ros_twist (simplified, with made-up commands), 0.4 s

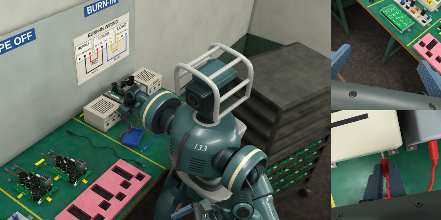R -81 -620 849, 7 -33 -94, -98 -20 0, 11. L 385 215 1185, 63 -50 -59, -62 -78 -1, 110. Base. Camera 866 571 2116, -57 -53 -62, -72 70 6

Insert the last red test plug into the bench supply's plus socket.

right_twist: {linear: {x: 0.011, y: -0.053, z: -0.001}, angular: {x: 0.00, y: 0.00, z: 0.00}}
right_gripper: {position: 0.000}
left_twist: {linear: {x: 0.000, y: 0.000, z: 0.000}, angular: {x: 0.00, y: 0.00, z: 0.00}}
left_gripper: {position: 0.110}
cmd_vel: {linear: {x: 0.000, y: 0.001}, angular: {z: -0.001}}
